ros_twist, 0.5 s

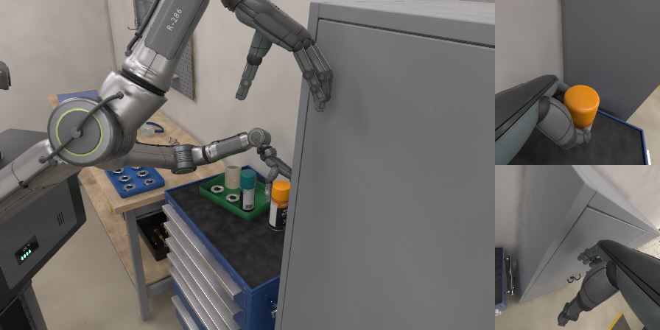R 710 13 695, 0 0 -100, 100 0 0, 114, tips 18 -13 147, 25 124 148, 5 125 149, -15 125 145, -33 123 122. L 708 458 176, -3 -61 -79, -100 5 0, 59, tips 18 -17 148, 25 -93 149, 5 -94 149, -15 -87 144, -32 -89 130. Camera 756 -586 883, -14 86 -48, 98 18 3

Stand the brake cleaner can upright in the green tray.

right_twist: {linear: {x: 0.000, y: 0.001, z: 0.000}, angular: {x: 0.00, y: 0.00, z: 0.00}}
right_gripper: {position: 0.114}
right_thumb: {thumb_x: 0.000, thumb_y: 0.000, thumb_z: 0.000}
right_index: {index_x: 0.000, index_y: 0.000, index_z: 0.000}
right_middle: {middle_x: 0.000, middle_y: 0.000, middle_z: 0.000}
right_ring: {ring_x: 0.000, ring_y: 0.000, ring_z: 0.000}
right_little: {little_x: 0.000, little_y: 0.000, little_z: 0.000}
left_twist: {linear: {x: -0.024, y: 0.234, z: 0.001}, angular: {x: -0.01, y: 0.00, z: 0.53}}
left_gripper: {position: 0.044}
left_thumb: {thumb_x: 0.000, thumb_y: 0.000, thumb_z: 0.000}
left_index: {index_x: 0.000, index_y: 0.000, index_z: 0.000}
left_middle: {middle_x: 0.000, middle_y: 0.000, middle_z: 0.000}
left_ring: {ring_x: 0.000, ring_y: 0.000, ring_z: 0.000}
left_little: {little_x: 0.000, little_y: 0.000, little_z: 0.000}
